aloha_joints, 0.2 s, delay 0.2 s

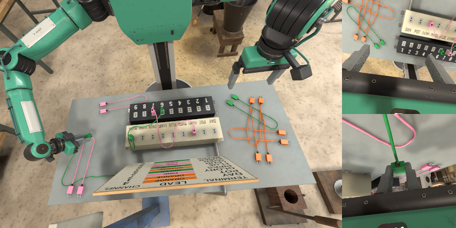R joints 71 59 -95 71 120 -90 51, 526 -428 64, -46 44 -77, -69 -72 0, 24. L joints 120 52 -102 105 110 -97 52, 545 277 416, 0 0 -100, 0 -100 0, 110. Torso joints 689. Camera 818 36 818, -44 -2 -90, 9 99 -7
[2.086, 0.911, -1.774, 1.827, 1.925, -1.693, 0.906, 1.00, 1.245, 1.021, -1.664, 1.245, 2.087, -1.575, 0.886, 0.22, 0.689]

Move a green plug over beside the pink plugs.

[2.086, 0.911, -1.774, 1.827, 1.924, -1.692, 0.906, 1.00, 1.256, 1.099, -1.738, 1.295, 1.907, -1.694, 0.528, 0.00, 0.690]
